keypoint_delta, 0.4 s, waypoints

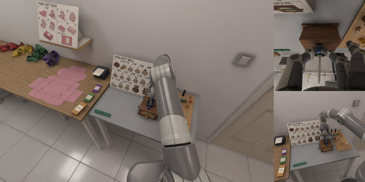R 124 778 644, -23 85 -47, 90 0 -44, 8, tips 0 -17 176, 30 94 176, 0 14 178, -30 95 176. Base. Camera 900, 0 74 67, 100 0 0

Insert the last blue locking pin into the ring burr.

R501503499508500498494500504t500506498i500500500m500491496r500501499 B500500500
